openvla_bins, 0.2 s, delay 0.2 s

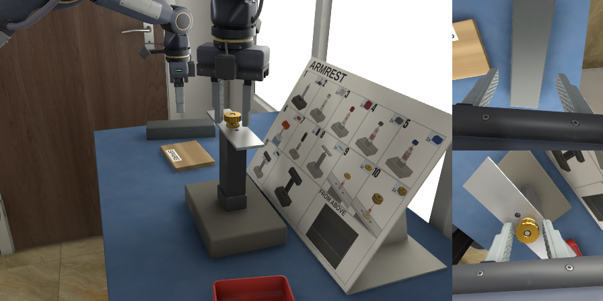R 11 -58 728, 0 91 42, 95 14 -29, 38. L -128 -131 1169, 0 91 42, -13 -41 90, 76. Base. Camera 467, 0 -91 -42

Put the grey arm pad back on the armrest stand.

128 128 128 128 75 104 89 128 128 128 128 128 128 175 128 128 128
